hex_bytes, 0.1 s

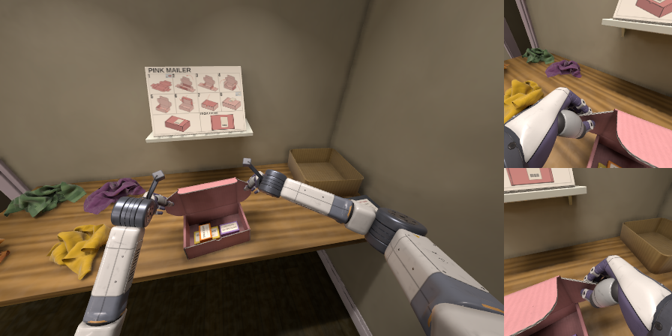R -22 463 552, -59 77 25, 38 -1 93, 0, tips 14 39 124, 21 52 124, 5 56 126, -12 59 121, -28 51 109. L -310 459 455, 33 77 55, 86 0 -51, 0, tips 14 -41 124, 20 -53 125, 4 -58 126, -12 -63 121, -27 -52 109. Base. Camera 1461, 0 55 83, 100 0 0

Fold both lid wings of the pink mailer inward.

7EE78F8007A1897874FFF8008008008008008008008008008008008008008008007E286E7FB85F896797FED800800800800800800800800800800800800800800800800800800
